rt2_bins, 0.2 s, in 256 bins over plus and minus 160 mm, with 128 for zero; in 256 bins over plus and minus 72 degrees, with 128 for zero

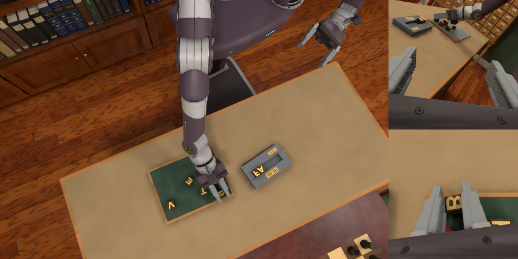R 561 -363 39, 80 4 -60, 5 -100 1, 25. L 299 143 152, 36 -93 -8, -87 -36 33, 94. Base. Camera 546 -451 959, -24 12 -96, 48 88 -1

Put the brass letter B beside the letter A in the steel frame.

0 128 128 128 128 128 128 255 128 128 128 128 128 128 0 128 128 128
